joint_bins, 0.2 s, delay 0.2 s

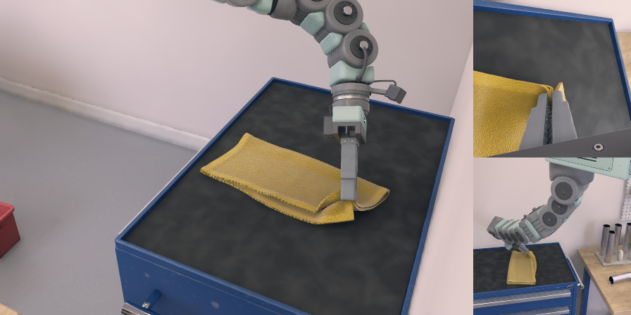R joints -21 16 15 6 -23 -28 29, 641 -255 1006, -14 -66 -74, -43 -63 64, 4. Torso joints 556. Camera 336 -884 1555, 14 80 -58, 99 -15 2

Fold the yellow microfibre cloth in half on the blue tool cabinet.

133 131 129 124 135 132 118 0 128
